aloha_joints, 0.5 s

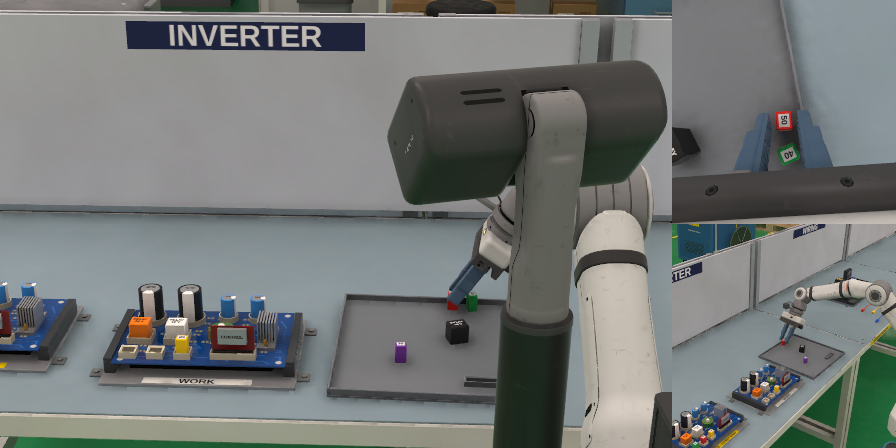R joints 2 40 72 35 66 -94, 731 95 834, 12 53 -84, 98 -21 1, 23. Torso joints 277. Camera -789 309 1578, 92 -2 -38, -2 -100 0
[0.035, 0.707, 1.249, 0.618, 1.151, -1.647, 0.21, 0.277]

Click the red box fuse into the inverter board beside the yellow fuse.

[0.035, 0.708, 1.248, 0.618, 1.152, -1.646, 0.00, 0.277]
